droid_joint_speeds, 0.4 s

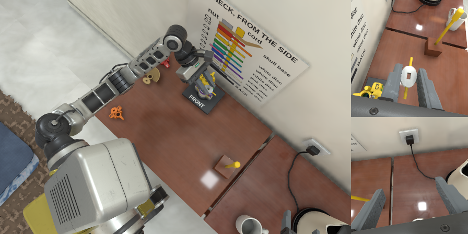R joints 120 91 -93 107 -83 73 1, 451 -415 356, 65 20 -73, 29 -96 0, 80. L joints 58 15 -18 87 72 -103 146, 524 66 294, 13 -71 -69, -98 -18 0, 24. Torso joints 422. Base. Camera 253 -97 1117, 14 18 -97, 79 -61 0

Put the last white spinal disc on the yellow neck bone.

[0.00, 0.00, 0.00, 0.00, 0.00, 0.00, 0.00, 0.27, 0.19, 0.10, 0.02, -0.48, 0.03, 0.02, -0.36, 0.90, 0.000, 0.000, 0.000, 0.000]
